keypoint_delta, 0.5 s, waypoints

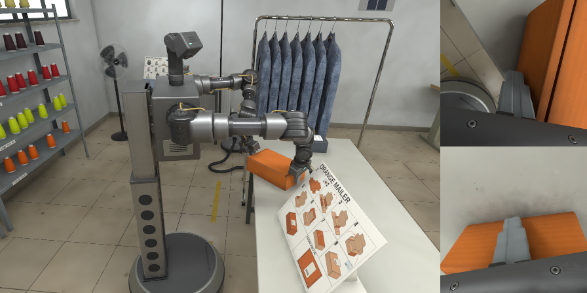R 395 757 1130, 6 96 26, -76 21 -61, 0. L 208 759 1341, 37 93 7, 64 -19 -74, 0. Base. Camera 795, 1 45 89, 100 -2 0

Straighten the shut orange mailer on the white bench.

R514501487521499489515499500 L603501544497498465508499472 B500500500
